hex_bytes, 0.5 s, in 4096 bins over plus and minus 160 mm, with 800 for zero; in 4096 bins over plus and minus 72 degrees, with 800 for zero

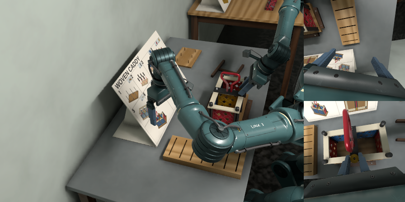R 294 828 1043, -50 85 15, 27 -1 96, 25. L -9 740 837, 0 100 0, -70 0 -72, 110. Base. Camera 954, -5 63 77, 100 8 0

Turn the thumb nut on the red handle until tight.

8067FB7F54EB7F6D29CB8800800800800800800000800800800
